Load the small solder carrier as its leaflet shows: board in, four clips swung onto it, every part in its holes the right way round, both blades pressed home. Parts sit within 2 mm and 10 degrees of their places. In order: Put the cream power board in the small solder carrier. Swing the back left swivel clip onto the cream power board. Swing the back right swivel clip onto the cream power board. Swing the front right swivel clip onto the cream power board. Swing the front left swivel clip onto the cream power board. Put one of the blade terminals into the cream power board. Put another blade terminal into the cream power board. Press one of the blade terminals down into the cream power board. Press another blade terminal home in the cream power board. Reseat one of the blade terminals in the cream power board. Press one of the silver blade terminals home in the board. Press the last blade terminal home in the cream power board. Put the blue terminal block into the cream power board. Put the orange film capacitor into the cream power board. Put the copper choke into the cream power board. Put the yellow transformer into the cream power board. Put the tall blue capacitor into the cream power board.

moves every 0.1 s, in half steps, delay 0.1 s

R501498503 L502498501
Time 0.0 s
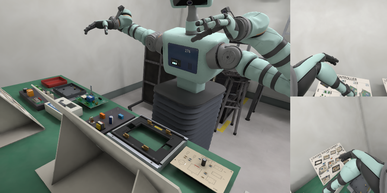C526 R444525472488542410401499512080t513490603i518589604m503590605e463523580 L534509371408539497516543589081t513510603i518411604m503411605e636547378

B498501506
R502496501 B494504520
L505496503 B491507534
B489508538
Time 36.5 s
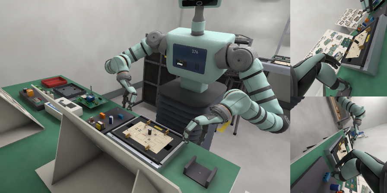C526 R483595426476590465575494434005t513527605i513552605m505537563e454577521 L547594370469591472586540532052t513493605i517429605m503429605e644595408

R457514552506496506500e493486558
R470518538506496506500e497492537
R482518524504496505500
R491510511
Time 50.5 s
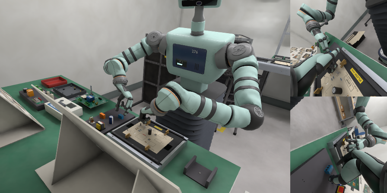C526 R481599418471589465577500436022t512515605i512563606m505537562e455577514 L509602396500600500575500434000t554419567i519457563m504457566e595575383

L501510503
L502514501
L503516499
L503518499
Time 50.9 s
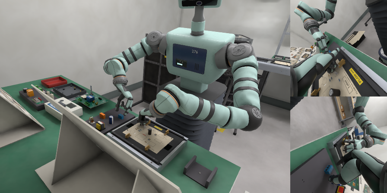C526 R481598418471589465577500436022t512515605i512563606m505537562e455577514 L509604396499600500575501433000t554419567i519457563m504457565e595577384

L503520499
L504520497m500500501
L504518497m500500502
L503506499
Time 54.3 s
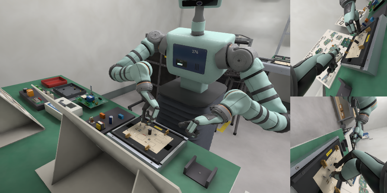C526 R508595395471589465577500436005t513526605i513551605m505537562e468577484 L547594369469591472586539531000t554419567i519457563m504457566e646593406

R500496504
L500496504
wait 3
R498508503
R500516504
R500516504
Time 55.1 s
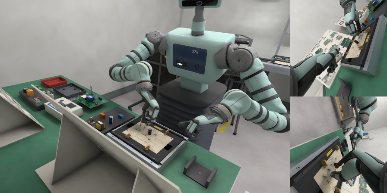C526 R507596395471589465577500436005t513526605i513551605m505537562e468578485 L547594370469591472586539531000t554419567i519457563m504457566e646593406

R500514504
R501508503500498500500
R499502502
R499500502
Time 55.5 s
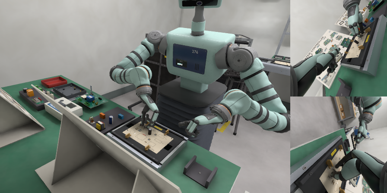C526 R508599396471589465577500436005t513526605i513551605m505537562e468579486 L547594370469591472586539531000t554419567i519457563m504457566e646593406

hold
hold
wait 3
Rt500504500i500498501
Rt500506500i500496501
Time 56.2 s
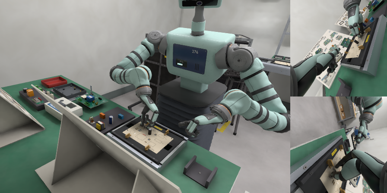C526 R507599396471589465577500436005t512527605i513551605m505537562e468579486 L547594370469591472586539531000t554419567i519457563m504457566e646593406

Rt500506500i500495500
Rt500506500i501492499
Rt500506500i501493499
R501498503t501504498i501494498
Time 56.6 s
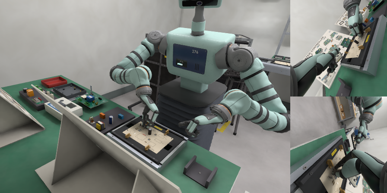C526 R507599395471589465577500436000t512533605i514546606m505537562e468579486 L547594370469591472586539531000t554419567i519457563m504457566e646593406

Rt501508497i502491497m500500498
R502498501t501505498i501494498m500500497
hold
Rt500506498m500500497
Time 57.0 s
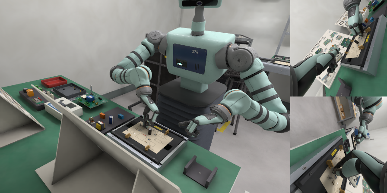C526 R508599395471589465577500436000t513534605i514544605m505537560e469579486 L547594370469591472586539531000t554419567i519457563m504457566e646593406

Rt500505498
Ri501496498m500500497
hold
Rm500500499
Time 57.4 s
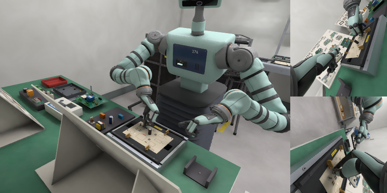C526 R508599395471589465577500436000t512534604i514544605m505537557e469579486 L547594370469591472586539531000t554419567i519457563m504457566e646593406

R501496503i501495499
R501494503t502506498i501494498
R501492503t501505498m500500499
R499490502t501505499i500495499
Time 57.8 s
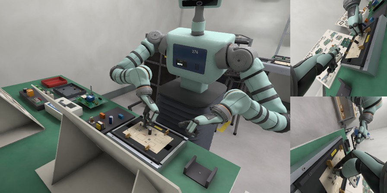C526 R508599395471589465577500436000t513534604i514544605m505537556e468579485 L547594370469591472586539531000t554419567i519457563m504457566e646593406

R499490502
R501488503m500500501
R501488503
R501492503
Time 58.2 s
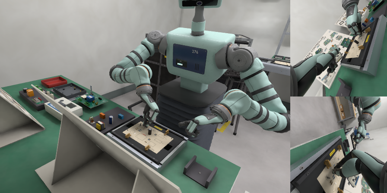C526 R508597395471589465577500436000t513535605i514544606m505537556e468578485 L547594370469591472586539531000t554419567i519457563m504457566e646593406

R501494503
hold
hold
R498498503499502497500
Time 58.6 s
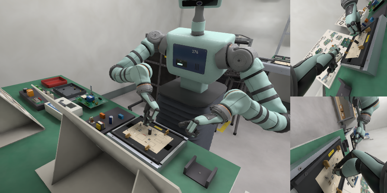C526 R508597395471589465577500436000t513535605i514544606m505537556e468578485 L547594370469591472586539531000t554419567i519457563m504457566e646593406

R495498504493506487500
R494500506488510477500
R497500505492506482500 L498496503
R498500503497502494500t501505498
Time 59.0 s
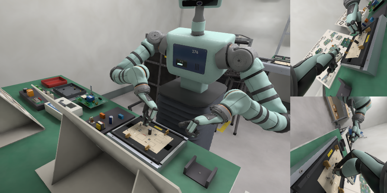C526 R507597396480590461573487433000t513535605i514544606m505537556e468582489 L547594370469591472586539531000t554419567i519457563m504457566e646593406

R499502502
R502502501
R501502503
Rt501504499
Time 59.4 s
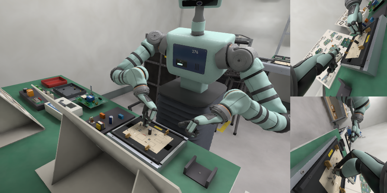C526 R507598396480590461573487433000t513535604i514544606m505537556e469583490 L547594370469591472586539531000t554419567i519457563m504457566e646593406

R501500503
R501502503
hold
Rt501506498i501494498
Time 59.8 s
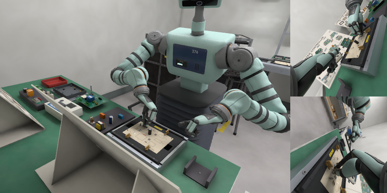C526 R508599396480590461573487433000t512535604i514544606m505537556e469583490 L547594370469591472586539531000t554419567i519457563m504457566e646593406

Rt501507498i501493497m500500499
Rt502508497i502492497m500501498
R499498502t503509497i502490496m500500498
R499494502t503510496m500500498
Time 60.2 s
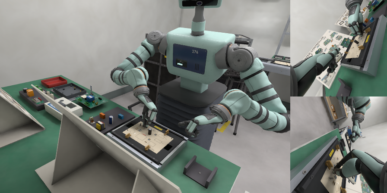C526 R507599396480590461573487433000t512536604i515544606m505537555e469583490 L547594370469591472586539531000t554419567i519457563m504457566e646593406

R499488502i501489496m500500498
R501488503t501508497i501491496
R501490503t501504499i501494498
Rt501503499i501495498m500500501
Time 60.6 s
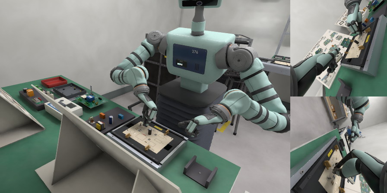C526 R507597396480590461573487433000t513535604i514544605m505537553e468582489 L547594370469591472586539531000t554419567i519457563m504457566e646593406

Rm500500502
Rm500500503
Rt501505499
hold
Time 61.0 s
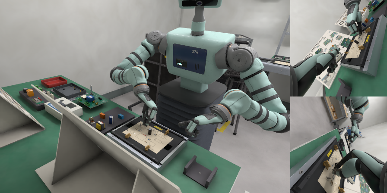C526 R507597395480590461573487433000t513534604i514544605m505537556e468582489 L547594370469591472586539531000t554419567i519457563m504457566e646593406

R501500503495502497500
R501502503491506495500
R499502502493504496500
R498502503
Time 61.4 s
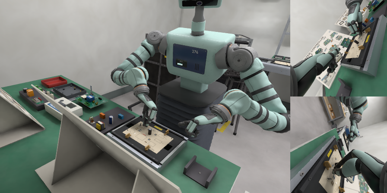C526 R507598395481589458571482432000t513534605i514544605m505537556e469585491 L547594370469591472586539531000t554419567i519457563m504457566e646593406

R501502503
R501502503
hold
R501500503
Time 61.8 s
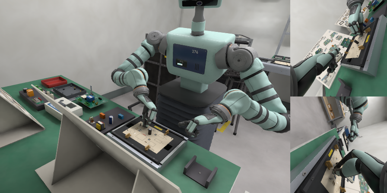C526 R507599395481589457571482432000t513535605i514544605m505537556e469585492 L547594370469591472586539531000t554419567i519457563m504457566e646593406

hold
R499500502
Rt503506498i501494498
Rt503507498i501493498m500500499
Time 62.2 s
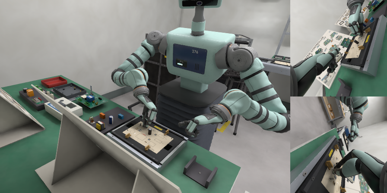C526 R508599395481589457571482432000t512535605i514544605m505537556e469585492 L547594370469591472586539531000t554419567i519457563m504457566e646593406

Rt502508497i501491497
R501494503t502509497i501490496m500500498
R501488503t502510496i502489495m500500498
R499488502t503508497i502491497
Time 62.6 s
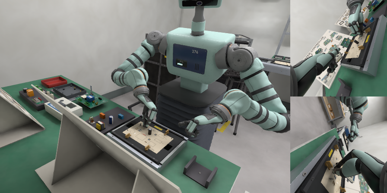C526 R508598395481589457571482432000t513535604i514544605m505537554e469585492 L547594370469591472586539531000t554419567i519457563m504457566e646593406

R499490502t502505498i501495498
R501492503t502504499m500500501
Ri500495498m500500502
hold
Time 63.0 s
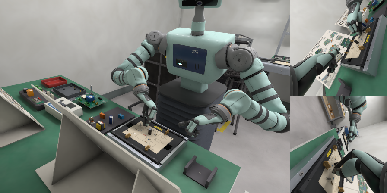C526 R508597395481589458571482432000t513534605i514544605m505537554e469584491 L547594370469591472586539531000t554419567i519457563m504457566e646593406

Rt501505498
hold
R501498503506496506500
R502500501509492512500
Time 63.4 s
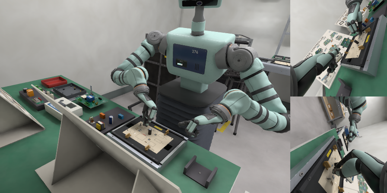C526 R508597395480589459572485432000t513535604i514544605m505537555e469583490 L547594370469591472586539531000t554419567i519457563m504457566e646593406

R500500500507494508500
R499500502
hold
R500500504
